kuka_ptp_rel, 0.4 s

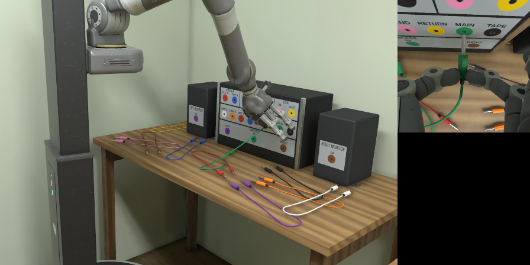R joints 65 65 40 112 26 -12 7, 624 -204 174, 57 12 -81, 20 -98 0, 7, tips 0 -18 158, 30 98 175, 0 13 161, -30 106 172. Torso joints 986. Camera -419 -1528 599, 47 84 -27, 88 -48 3

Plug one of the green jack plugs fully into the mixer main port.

PTP_REL {A1 -1.33, A2 3.04, A3 -0.87, A4 -3.25, A5 -0.70, A6 0.11, A7 -0.39}
GRIP(0.0)
SET_thumb({thumb_x 0.0, thumb_y 7.0, thumb_z -5.3})
SET_middle({middle_x 0.0, middle_y -9.9, middle_z -9.7})
SET_ring({ring_x 0.0, ring_y -5.4, ring_z 2.9})
